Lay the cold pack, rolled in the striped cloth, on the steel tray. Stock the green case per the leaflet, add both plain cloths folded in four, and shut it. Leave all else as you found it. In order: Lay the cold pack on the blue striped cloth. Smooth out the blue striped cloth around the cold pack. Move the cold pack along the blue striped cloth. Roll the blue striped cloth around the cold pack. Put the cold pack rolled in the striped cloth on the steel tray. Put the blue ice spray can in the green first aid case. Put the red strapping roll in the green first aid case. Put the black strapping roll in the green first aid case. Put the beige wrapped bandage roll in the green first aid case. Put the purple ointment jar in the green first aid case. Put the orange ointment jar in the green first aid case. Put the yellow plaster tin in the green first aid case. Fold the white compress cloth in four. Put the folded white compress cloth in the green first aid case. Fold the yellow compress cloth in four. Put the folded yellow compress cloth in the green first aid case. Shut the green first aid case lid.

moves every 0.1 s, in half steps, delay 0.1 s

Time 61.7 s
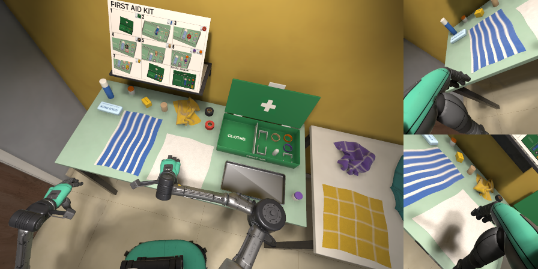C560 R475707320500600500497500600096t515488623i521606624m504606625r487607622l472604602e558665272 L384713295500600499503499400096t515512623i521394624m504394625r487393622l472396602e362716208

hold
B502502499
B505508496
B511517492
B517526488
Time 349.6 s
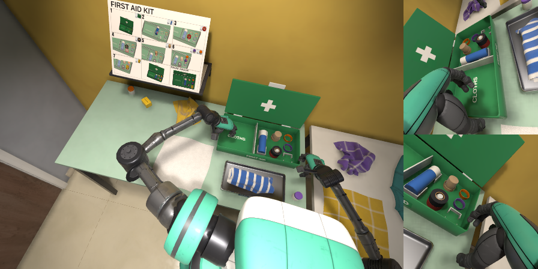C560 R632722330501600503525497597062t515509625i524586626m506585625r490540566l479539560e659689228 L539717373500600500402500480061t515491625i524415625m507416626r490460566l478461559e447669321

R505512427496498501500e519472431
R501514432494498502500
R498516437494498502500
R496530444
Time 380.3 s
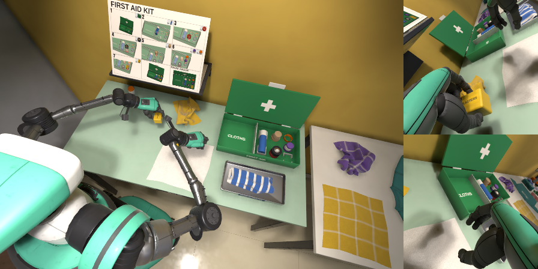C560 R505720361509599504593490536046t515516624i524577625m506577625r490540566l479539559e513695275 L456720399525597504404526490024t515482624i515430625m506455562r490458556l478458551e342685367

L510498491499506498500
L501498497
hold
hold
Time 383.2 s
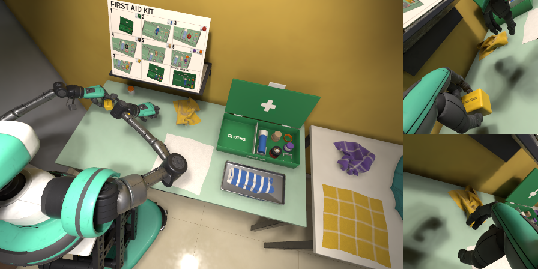C560 R442719402507599507574490566046t515516624i524577625m506577625r490540566l479539559e478695325 L384720419524596512413526459024t515482624i515430625m506455562r490457556l478458551e287685350

B500509518
B501509518
B501509518
B501509518
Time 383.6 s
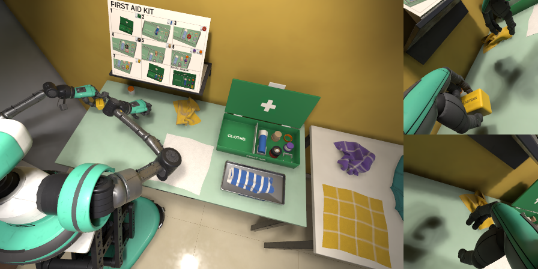C560 R431720406507599507571490570046t515516624i524577625m506577625r490540566l479539559e472695331 L373720420523596513415526454024t515482624i515430625m506455562r490457556l478458551e279685346

B501510517
B501509517
B501509517
B501508517
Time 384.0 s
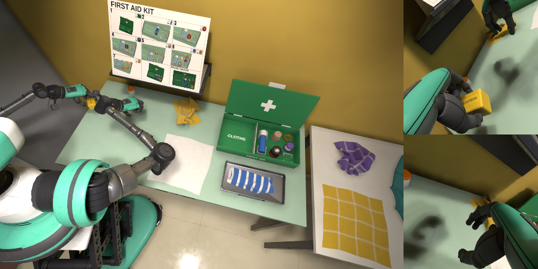C560 R420720409507599508567490574046t515516624i524577625m506577625r490540566l479539559e465695336 L361720420522596514418526450024t515482624i515430625m506455562r490457556l478458551e272685342

B500508516
B500508515
B501508514
B501506513
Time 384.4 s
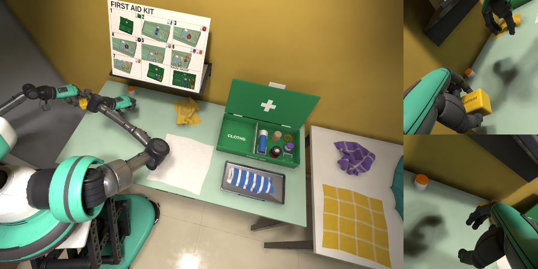C560 R412720411506599508564490576046t515516624i524577625m506577625r490540566l479539559e461695340 L353720420522596515420526447024t515482624i515430625m506455562r490457556l478458551e267685338

B500506511
B500505510
B501505509
B501504508
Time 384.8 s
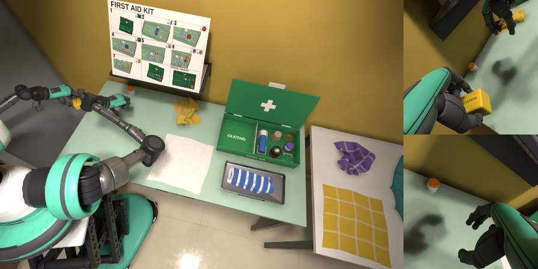C560 R405720413506599508561490578046t515516624i524577625m506577625r490540566l479539559e456695343 L345720420521596516422526444024t515482624i515430625m506455562r490457556l478458551e263685335

B500503506
B500502505
hold
hold
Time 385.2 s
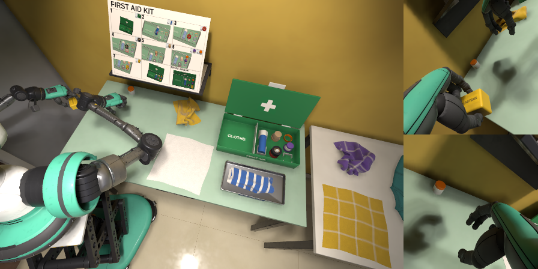C560 R401720414506599508560490580046t515516624i524577625m506577625r490540566l479539559e453695345 L341720419521596516423526442024t515482624i515430625m506455562r490457556l478458551e260685333

hold
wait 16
Rt500498500i499503501m500499500
Rt500492501i497511502m499486492
Rt500482501i495518501m499474477
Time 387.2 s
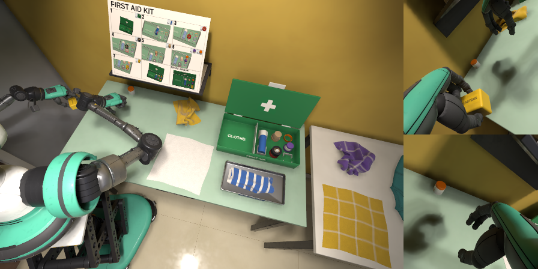C560 R401720414506599508560490580048t515515624i523579626m506576625r490540566l479539559e453695345 L341720419521596516423526442024t515482624i515430625m506455562r490457556l478458551e260685333

Rt501477499i493523498m500470460
Rt501480498i494517497m501481459
Rm501492477
Rt500495499m501497491
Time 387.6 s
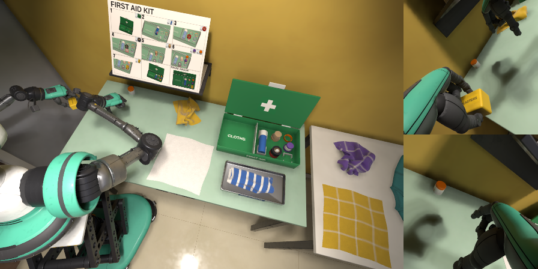C560 R401720414506599508560490580069t515490624i516604624m506544581r490540566l479539559e453695345 L341720419521596516423526442024t515482624i515430625m506455562r490457556l478458551e260685333

Rm500500496
Rt500501500i500495501
R499502504t500506501i500489501
R497504511t500511501i500485501
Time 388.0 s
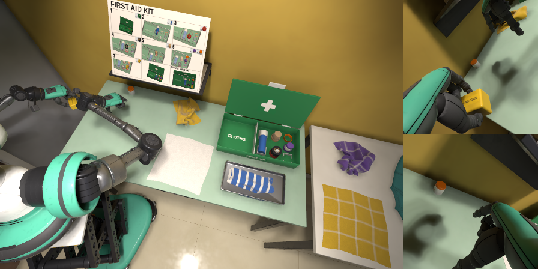C560 R401720414506599508560490580069t515489623i515602625m506544575r490540566l479539559e453695345 L341720419521596516423526442024t515482624i515430625m506455562r490457556l478458551e260685333

R496508527t500515501i500487500
R492514540502498499500t500513500i500487500
R493518549t500512500i500494500
R493518551502498499500t500502500
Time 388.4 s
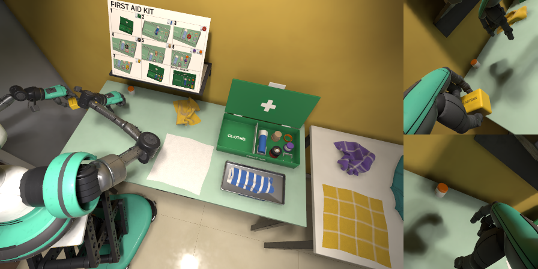C560 R400722421506599509559489580044t516505624i515584625m506544574r490540566l479539559e449695347 L341720419521596516423526442024t515482624i515430625m506455562r490457556l478458551e260685333

R496518552502498499500t500507500i500493500m500500499r500500499l500500499
R496518552502498499500t500503500i500498500m501500500r499500500l501500500
R497518549502498499500t500504500i500496500
R499518549502498499500i500502500r500500501l500500501
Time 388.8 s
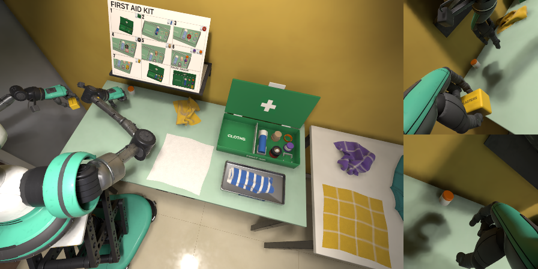C560 R399726432507599509558489581035t516511624i515580625m506544574r490540566l479539559e444695351 L341720419521596516423526442024t515482624i515430625m506455562r490457556l478458551e260685333

R500516551504496499500 Lt502484497i502516496
R502518552504496499500m499500500e480488517
R502518552502496499500
R502518552502496499500
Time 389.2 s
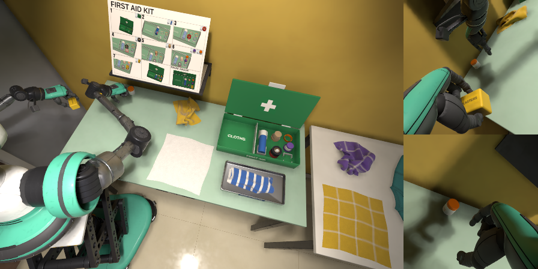C560 R399730442507599510556488582035t516512624i515581625m506544574r490540566l479539560e439693354 L341720419521596516423526442024t516482624i515430625m506455562r490457556l478458551e260685333

R502516552502496499500
R506516551504496499500
R508514550504496501500
R511514551
